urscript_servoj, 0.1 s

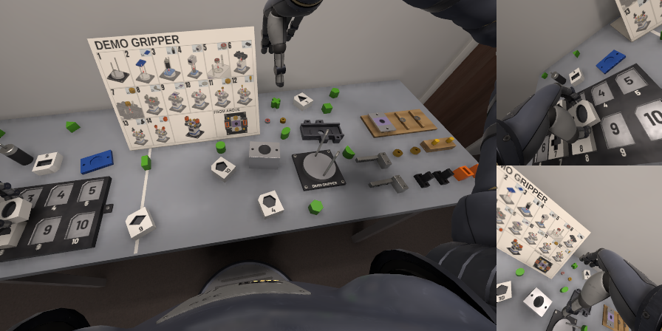R joints 108 40 -77 115 -103 96 -107, 495 -119 286, 0 0 -100, 100 0 0, 96, tips 15 -12 123, 21 106 124, 4 106 125, -13 107 122, -28 104 102. L joints 59 115 -77 124 71 -36 34, 362 503 73, 0 -1 -100, -98 -19 0, 46, tips 15 -16 124, 24 -77 125, 6 -77 125, -10 -43 56, -22 -41 51. Torso joints 626. Base. Camera 119 -11 505, 54 -8 -84, -15 -99 0
servoj([1.8764, 0.7015, -1.3425, 2.0148, -1.8023, 1.6838, -1.8712]) # right
rq_move(0) # right
set_thumb([0.015, -0.012, 0.123]) # right
set_index([0.021, 0.106, 0.124]) # right
set_middle([0.004, 0.106, 0.125]) # right
set_ring([-0.013, 0.107, 0.122]) # right
set_little([-0.028, 0.104, 0.102]) # right
servoj([1.0295, 2.0139, -1.3514, 2.1705, 1.2474, -0.6345, 0.5910]) # left
rq_move(133) # left
set_thumb([0.015, -0.016, 0.124]) # left
set_index([0.024, -0.077, 0.125]) # left
set_middle([0.006, -0.077, 0.125]) # left
set_ring([-0.010, -0.043, 0.056]) # left
set_little([-0.022, -0.041, 0.051]) # left
set_torso([0.626])
set_base([0.000, 0.000, 0.0000])

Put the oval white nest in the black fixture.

servoj([1.8774, 0.7015, -1.3421, 2.0135, -1.8013, 1.6844, -1.8724]) # right
servoj([1.0583, 2.0167, -1.3710, 2.1285, 1.0538, -0.7903, 0.9897]) # left
rq_move(172) # left
set_thumb([0.017, -0.046, 0.117]) # left
set_index([0.023, -0.061, 0.122]) # left
set_middle([0.006, -0.061, 0.120]) # left
set_ring([-0.010, -0.044, 0.055]) # left
set_little([-0.021, -0.041, 0.051]) # left
set_base([0.000, 0.000, -0.0001])
